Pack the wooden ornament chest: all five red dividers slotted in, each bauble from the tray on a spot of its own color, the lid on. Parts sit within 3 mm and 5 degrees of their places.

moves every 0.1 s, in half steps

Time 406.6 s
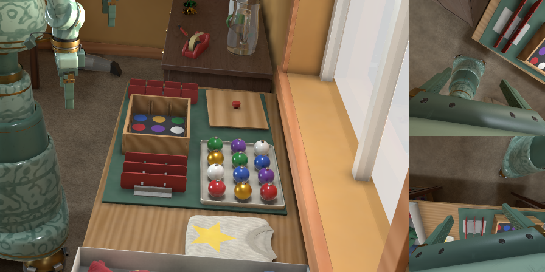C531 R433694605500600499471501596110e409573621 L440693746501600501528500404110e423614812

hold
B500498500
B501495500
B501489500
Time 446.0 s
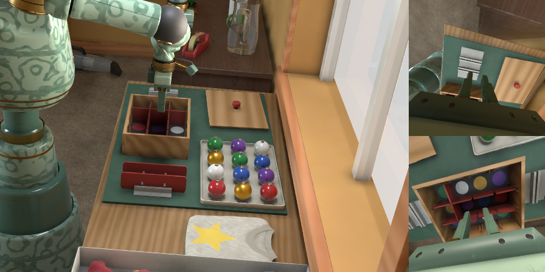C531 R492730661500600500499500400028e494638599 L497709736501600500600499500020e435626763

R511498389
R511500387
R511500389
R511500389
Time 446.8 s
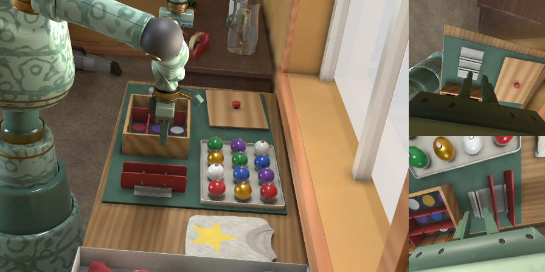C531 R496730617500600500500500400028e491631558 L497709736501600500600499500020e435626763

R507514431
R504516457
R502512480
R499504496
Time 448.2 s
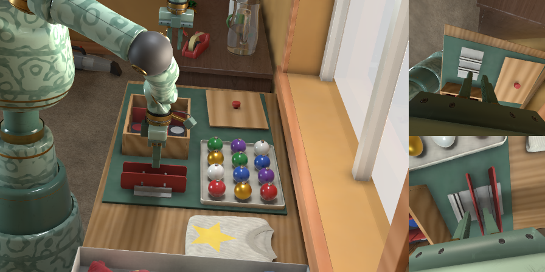C531 R492741605500600499500499400028e487636552 L497709736501600500600499500020e435626763

R494552500e501530519
R499540502
R500524500
R500510500
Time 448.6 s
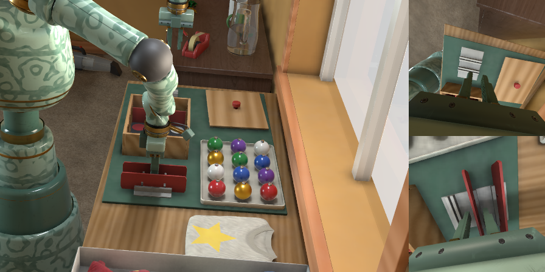C531 R491749605500600499500499400028e487642555 L497709736501600500600499500020e435626763

hold
hold
R498498499502500501472
hold
hold
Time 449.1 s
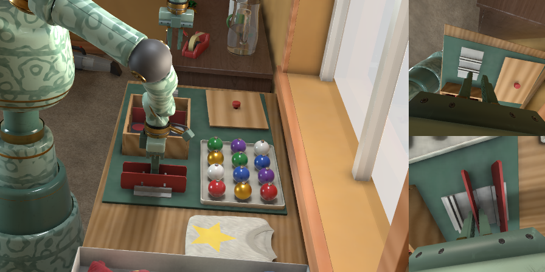C531 R491749605500600500500500400003e487642555 L497709736501600500600499500020e435626763

hold
hold
hold
R500486500
R500470500
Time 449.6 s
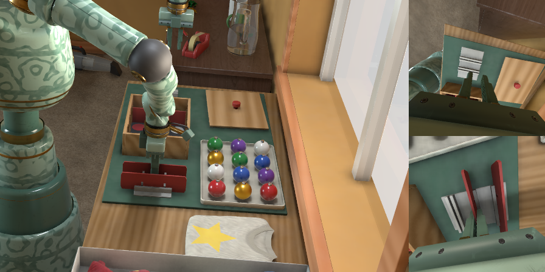C531 R491749605500600500500500400003e487641554 L497709736501600500600499500020e435626763

R500442500
R498422501
R497418510498500499500e506448487
R498428522
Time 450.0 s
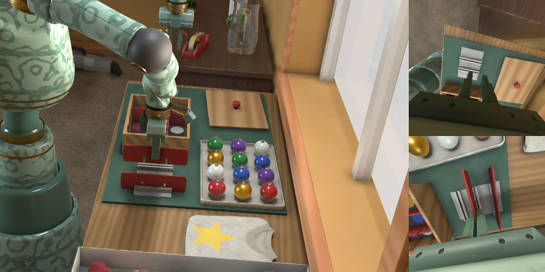C531 R491734606501600500500500400003e487632550 L497709736501600500600499500020e435626763

R498452549
R495478576
R495492596
R495498607
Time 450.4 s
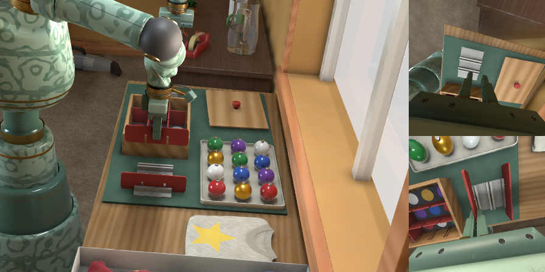C531 R491727620501600499500499400003e492631561 L497709736501600500600499500020e435626763

R495498613e523514602
R493498612e516512604
R493498610
R493500610
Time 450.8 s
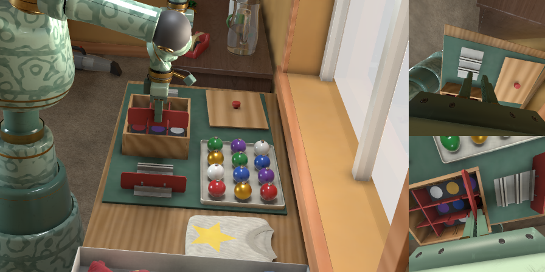C531 R490727644501600499500499400003e496635583 L497709736501600500600499500020e435626762

R495502605
R496506593
R497512568
R497516541
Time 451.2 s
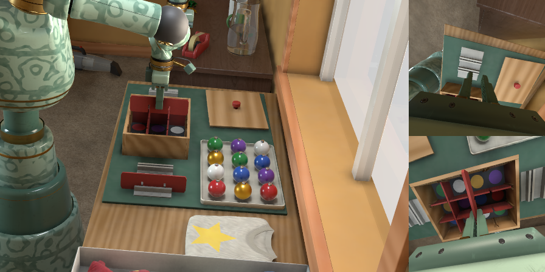C531 R490728662500600499500499400003e494639601 L497709736501600500600499500020e435626763

R499512518
R501504504502498501500
hold
hold
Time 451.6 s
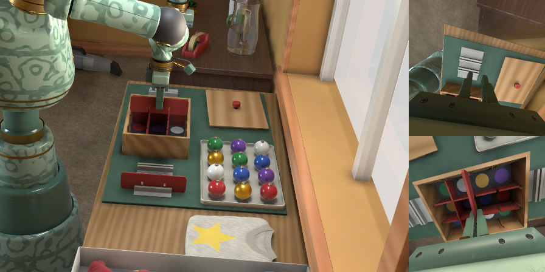C531 R490730666500600500500500400003e493640603 L497709736501600500600499500020e435626763

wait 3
R498500499
R498504499
R498508499500502500500
R501510498
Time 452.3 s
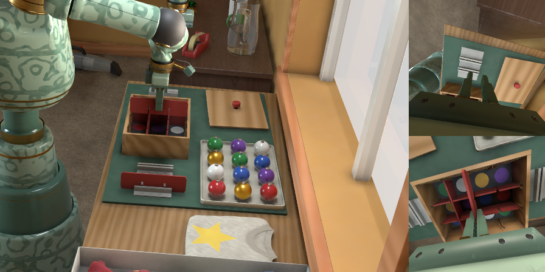C531 R490732666500600500500500400003e493641603 L497709736501600500600499500020e435626763

R501510498
R500510500
R498510499
R498510499
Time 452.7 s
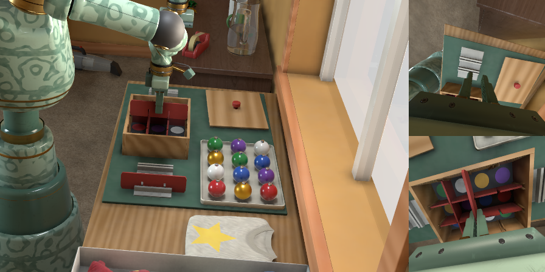C531 R490734666500600500499500400003e492643603 L497709736501600500600499500020e435626763

R500510500
R500510500
R500512500
R498512499
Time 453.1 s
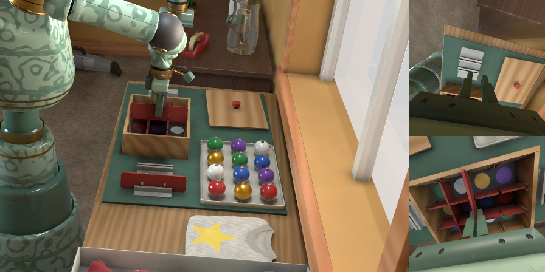C531 R490737666500600500500500400003e492644604 L497709736501600500600499500020e435626763

R498510499
R500510500
R500510500
R498510499
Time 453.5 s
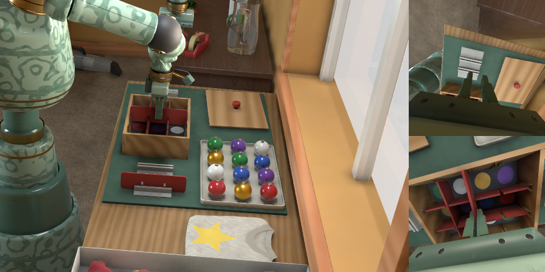C531 R490739666500600500500500400003e491646604 L497709736501600500600499500020e435626763

R500510500
R500512500
R500512500
R498510499
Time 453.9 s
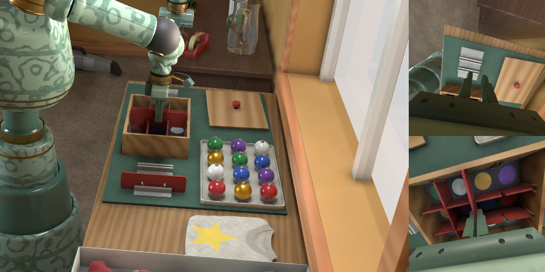C531 R490742666500600500500500400003e490648605 L497709736501600500600499500020e435626763

R498510499
R500510500
R500510500
R498510499
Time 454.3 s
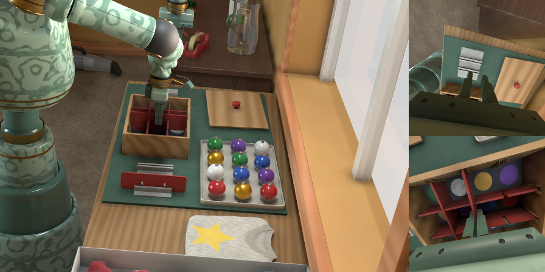C531 R490744666500600500500500400003e489649605 L497709736501600500600499500020e435626763

R498510499
R500510500
R500512500
R500512500
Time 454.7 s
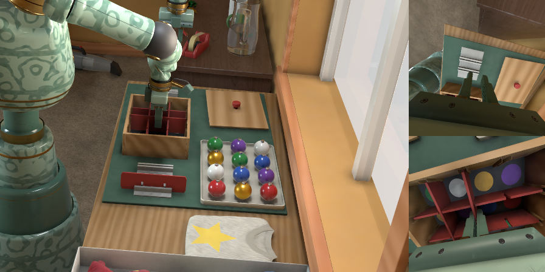C531 R490747666500600500500500400003e488651606 L497709736501600500600499500020e435626763

R500510500
R498508499500500500517
R498506499
hold
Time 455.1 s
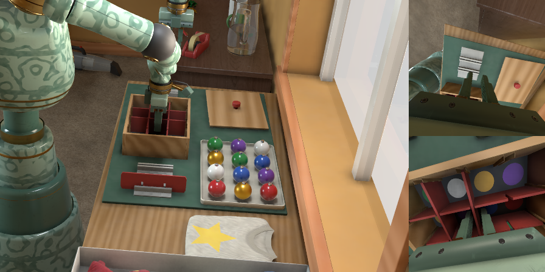C531 R490748666500600500500500400020e487652607 L497709736501600500600499500020e435626763

hold
hold
hold
hold
R500486500
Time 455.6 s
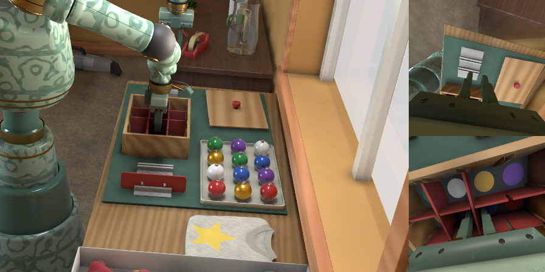C531 R490748666500600500500500400020e487653607 L497709736501600500600499500020e435626763

R500470500
R499446498
R500428494
R501430482
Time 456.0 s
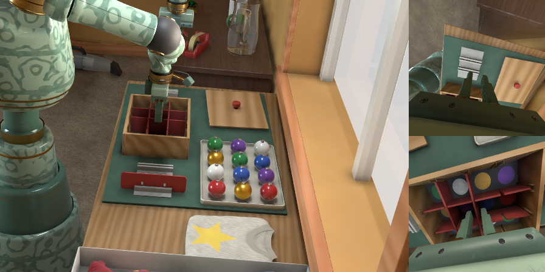C531 R490738665501600500500500400020e491646604 L497709736501600500600499500020e435626763

R503444461498500499508
R506468435e521462441
R508486413
R510496399
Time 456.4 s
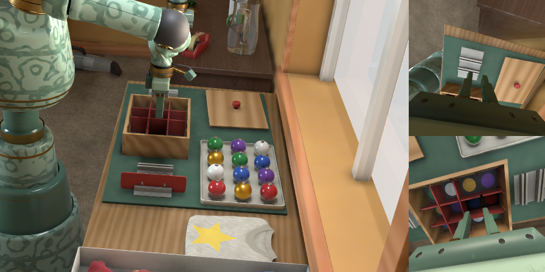C531 R491730656501600500500500400028e495638592 L497709736501600500600499500020e435626763

R510500391
R510500391
R510500393
R510500393
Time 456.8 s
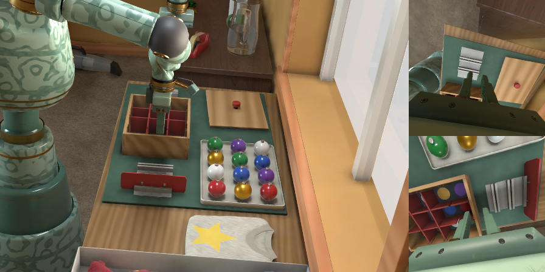C531 R493730630501600500500500400028e494635570 L497709736501600500600499500020e435626763

R510500393e478476409
R510498393e473476413
R509500395e466480415
R510504401e457492417
